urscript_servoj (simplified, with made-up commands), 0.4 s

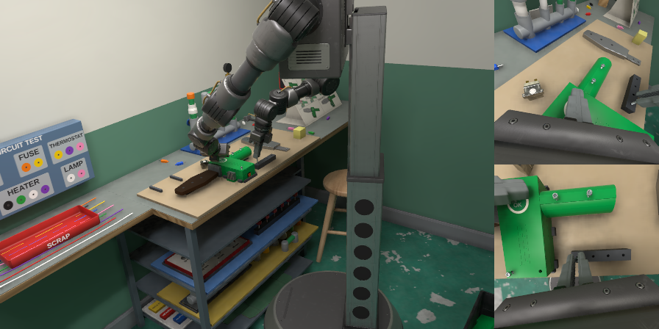R joints -4 29 -42 110 -18 -78 80, 326 -214 74, 27 -8 -96, -24 -97 1, 8. L joints 43 -10 -88 32 -26 16 28, 468 -184 79, 2 -80 -60, -100 -2 -1, 0. Torso joints 945. Base. Camera -133 1411 797, 27 -87 -41, -96 -26 -8
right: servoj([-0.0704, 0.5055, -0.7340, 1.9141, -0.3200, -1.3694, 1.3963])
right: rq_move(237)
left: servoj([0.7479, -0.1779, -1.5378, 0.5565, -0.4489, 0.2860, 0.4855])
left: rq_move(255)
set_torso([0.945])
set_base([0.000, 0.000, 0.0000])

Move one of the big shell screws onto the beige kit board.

right: servoj([-0.0498, 0.5279, -0.7856, 1.8898, -0.2820, -1.3349, 1.4109])
right: rq_move(255)
left: servoj([0.7501, -0.2089, -1.5581, 0.4860, -0.4546, 0.3089, 0.4874])
set_torso([0.944])
set_base([0.000, 0.000, -0.0006])
